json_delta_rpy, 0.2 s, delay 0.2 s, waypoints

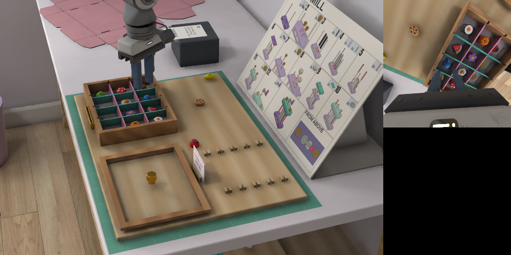R 580 172 73, -1 0 -100, -85 -53 1, 29. Base. Camera 281 -1076 795, 26 79 -56, 95 -32 -1

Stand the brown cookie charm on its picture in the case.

{"arm": {"position": {"x": 100.8, "y": -45.1, "z": 0.0}, "rotation": {"roll": 0.4, "pitch": -0.1, "yaw": 34.5}, "grip": 0.35}, "base": {"forward": -0.5, "left": 0.0, "turn_left": 0.0}}
